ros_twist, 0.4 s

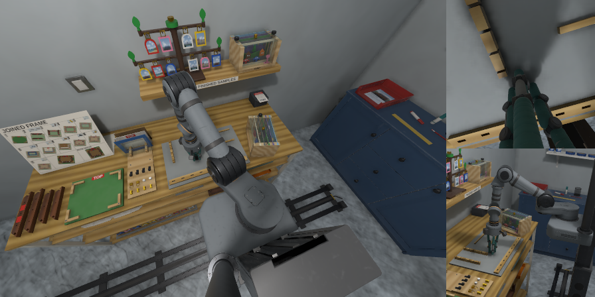R 496 148 35, 0 0 -100, 44 -90 0, 24. Camera 6 146 864, 50 -18 -84, -34 -94 0

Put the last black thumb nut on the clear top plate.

twist: {linear: {x: -0.002, y: -0.014, z: 0.231}, angular: {x: -0.02, y: -0.01, z: 0.07}}
gripper: {position: 0.000}
